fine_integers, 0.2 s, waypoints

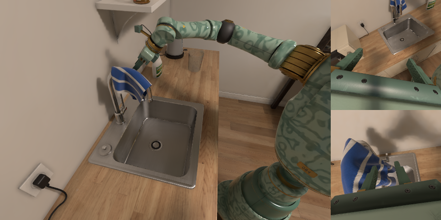R 490 -668 1242, 49 -42 -77, -64 -76 1, 42. L 360 55 1390, 41 -73 -55, -89 -19 -41, 110. Camera 708 -55 1605, -37 -60 -71, -86 51 1
48953,-66809,124163,25794,-9377,9367,4169,36012,5545,138983,18157,-18115,13253,11000

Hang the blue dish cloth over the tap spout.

48779,-66793,123909,25792,-9372,9378,5269,36033,5568,138977,18156,-18115,13258,11000
